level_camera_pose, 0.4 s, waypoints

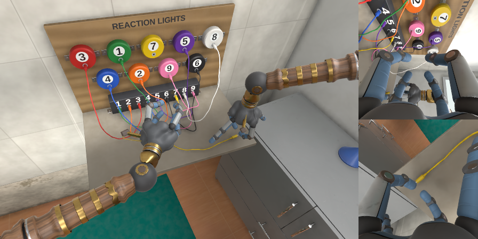R 296 777 592, 0 100 0, -46 0 89, 20, tips 0 -20 163, 143 0 161, 0 20 163, -146 0 158. L -19 600 544, 22 9 97, -66 -72 21, 55, tips 0 37 179, 37 0 178, 0 -37 179, -38 0 179. Base. Camera 821, 3 77 64, 100 -4 0
R574694398500600500454500589020t500500500i500500500m500500500r500500500 L495650386522509597434428521055t500500500i500500500m500500500r500500500 B500500500

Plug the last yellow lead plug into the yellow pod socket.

Ri504500496 L528646377557534575458434562055t500499500
